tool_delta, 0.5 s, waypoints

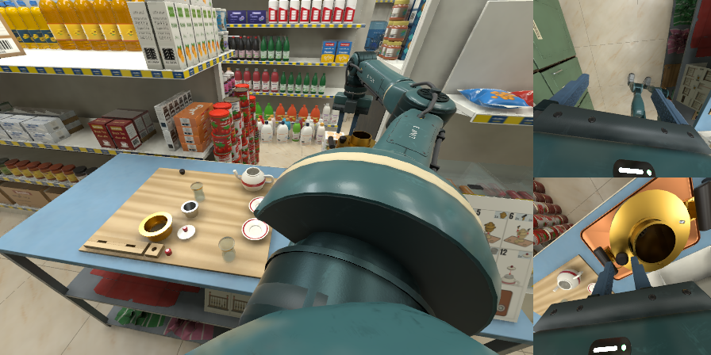R 278 308 665, 0 100 1, 89 0 -45, 31. L -545 250 -223, 0 100 0, 45 0 89, 110. Base. Head -63 38. Camera 1384, 0 62 79, 100 0 0

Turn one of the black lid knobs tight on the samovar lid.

R500500500499501375500 L500500500 B500500500 E501500
